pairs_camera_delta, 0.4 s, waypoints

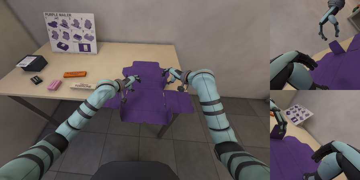R 173 -63 589, -32 35 88, -35 -91 23, 36, tips 12 15 104, 17 63 105, 4 64 105. L 6 -25 598, 39 30 87, -55 84 -4, 50, tips 13 -8 105, 18 -70 105, 4 -72 105. Base. Head 0 42. Camera 1327, 0 -62 -78

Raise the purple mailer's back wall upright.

R: position x=+5 y=-6 z=+6 rotation rx=-2.3 ry=-5.0 rz=-15.4 grip=-7 thumb thumb_x=+1 thumb_y=+6 thumb_z=-1 index index_x=+0 index_y=-3 index_z=+0 middle middle_x=+0 middle_y=-4 middle_z=-1 | L: position x=+23 y=+47 z=-30 rotation rx=+8.5 ry=+6.4 rz=+13.7 grip=-1 thumb thumb_x=+0 thumb_y=+0 thumb_z=+0 index index_x=+0 index_y=-1 index_z=+0 middle middle_x=+0 middle_y=+2 middle_z=+0 | base forward=+0 left=+0 turn_left=+0.0 | head pan=-0.2 tilt=-0.1
